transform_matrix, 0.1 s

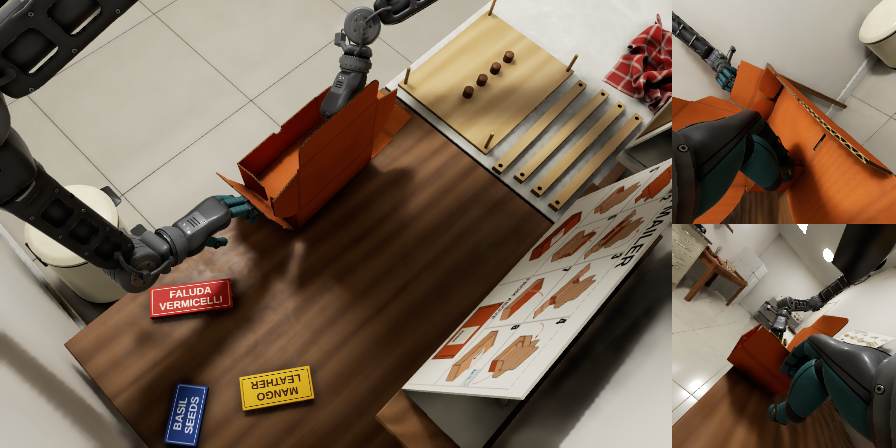R 118 -313 101, 4 48 -88, -28 85 45, 50, tips 15 14 124, 21 79 126, 4 79 125, -13 80 121. L 24 1 35, 50 7 -87, -22 97 -4, 0, tips 15 -33 123, 21 -44 124, 3 -45 123, -12 -46 122. Base. Camera 580 -443 1079, -34 27 -90, 53 84 5
right matrix: -0.958 -0.284 0.044 0.118 -0.230 0.849 0.476 -0.313 -0.172 0.446 -0.878 0.101; gripper: 0.050; thumb: 0.015 0.014 0.124; index: 0.021 0.079 0.126; middle: 0.004 0.079 0.125; ring: -0.013 0.080 0.121
left matrix: -0.841 -0.219 0.495 0.024 -0.210 0.975 0.073 0.001 -0.499 -0.042 -0.866 0.035; gripper: 0.000; thumb: 0.015 -0.033 0.123; index: 0.021 -0.044 0.124; middle: 0.003 -0.045 0.123; ring: -0.012 -0.046 0.122
base: 0.000 0.000 0.000

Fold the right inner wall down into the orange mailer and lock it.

right matrix: -0.941 -0.332 0.061 0.112 -0.270 0.849 0.453 -0.273 -0.202 0.410 -0.889 0.112; gripper: 0.051; middle: 0.004 0.080 0.125
left matrix: -0.842 -0.222 0.492 0.024 -0.214 0.974 0.073 0.002 -0.495 -0.044 -0.868 0.033; thumb: 0.024 -0.062 0.111; index: 0.018 -0.028 0.114; middle: 0.006 -0.036 0.117; ring: -0.012 -0.045 0.121
